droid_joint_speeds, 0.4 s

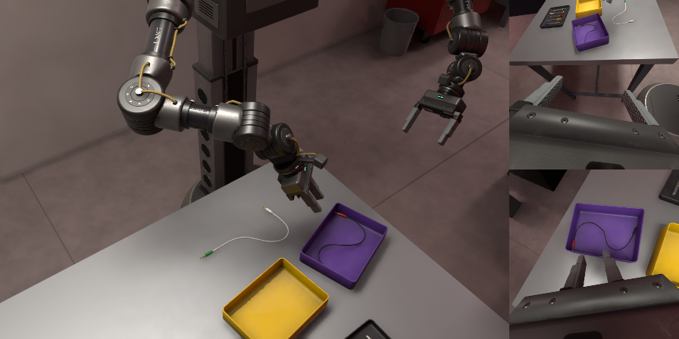R joints 60 47 -70 99 -52 -21 -95, 601 -241 126, 44 37 -82, 63 -77 0, 32. L joints 81 40 -111 83 -17 25 -140, 611 151 149, 16 -78 -61, -95 6 -32, 110. Torso joints 861. Base. Camera 1078 -846 995, -54 45 -71, 62 79 3

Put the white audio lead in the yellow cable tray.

[-0.21, 0.25, -0.01, 0.77, -0.16, -0.77, 1.04, 0.68, 0.00, 0.00, 0.00, 0.00, 0.00, 0.00, 0.00, 0.00, 0.000, 0.000, 0.000, 0.000]
